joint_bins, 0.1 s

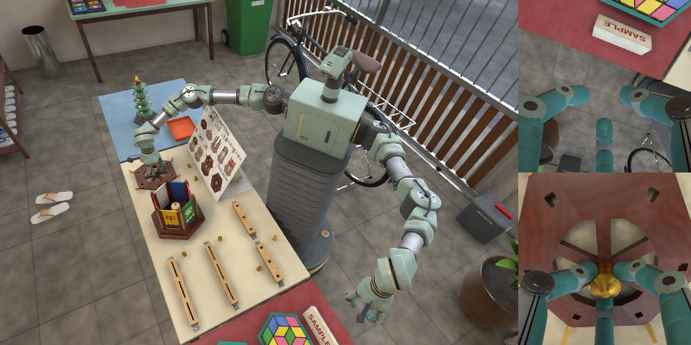R joints 66 76 -98 56 -96 72 -64, 365 -687 34, -1 0 -100, -93 -36 1, 19, tips 0 -17 147, 16 9 147, -16 9 147. L joints 100 36 -93 50 -127 120 -101, 629 368 305, 0 0 -100, 28 -96 0, 34, tips 0 25 147, 22 -13 147, -21 -13 147. Torso joints 389. Base. Camera 1066 175 1241, -60 -25 -76, -46 89 7

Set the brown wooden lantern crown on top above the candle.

128 128 128 128 128 128 128 3 128 136 124 119 122 121 138 122 120 128 128 128 128 128 128 128 62 128 128 128 128 128 128 128 128 128 128 128 128 128
